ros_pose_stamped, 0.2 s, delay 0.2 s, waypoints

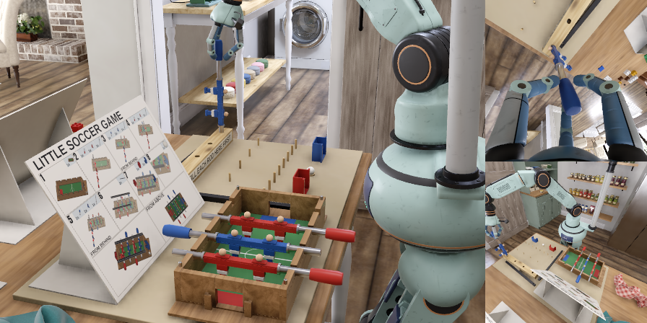R 560 -352 292, 25 3 -97, 96 12 25, 27, tips 0 -20 145, 19 11 146, -20 12 146. Base. Camera 38 1245 661, 25 -89 -39, -96 -27 -2
pose: {position: {x: 0.5599, y: -0.3519, z: 0.2918}, orientation: {x: 0.658, y: 0.743, z: 0.095, w: 0.082}}
gripper: {position: 0.0274}
thumb: {thumb_x: 0.0000, thumb_y: -0.0204, thumb_z: 0.1455}
index: {index_x: 0.0185, index_y: 0.0112, index_z: 0.1460}
middle: {middle_x: -0.0198, middle_y: 0.0118, middle_z: 0.1458}
base: {forward: 0.0000, left: 0.0000, turn_left: 0.000}

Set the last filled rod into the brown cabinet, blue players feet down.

pose: {position: {x: 0.5598, y: -0.3525, z: 0.2911}, orientation: {x: 0.659, y: 0.743, z: 0.093, w: 0.074}}
gripper: {position: 0.0436}
thumb: {thumb_x: 0.0000, thumb_y: -0.0292, thumb_z: 0.1455}
index: {index_x: 0.0258, index_y: 0.0147, index_z: 0.1471}
middle: {middle_x: -0.0258, middle_y: 0.0148, middle_z: 0.1468}
base: {forward: -0.0002, left: 0.0000, turn_left: 0.000}
